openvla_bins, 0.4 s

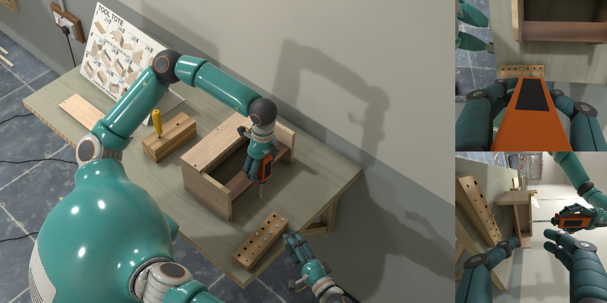R 174 254 1691, -49 -66 57, -3 -64 -77, 41, tips 0 -30 145, 12 28 147, -12 28 147. L 95 55 1703, 2 66 75, 69 -55 46, 35, tips 0 26 145, 12 -26 146, -12 -26 146. Base. Camera 1605, -3 -65 -76

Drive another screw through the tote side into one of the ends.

128 128 128 128 128 128 83 128 128 128 128 128 128 128 128 128 128 128 128 128 128 128 40 128 128 128 128 128 128 128 128 128 118 143 94
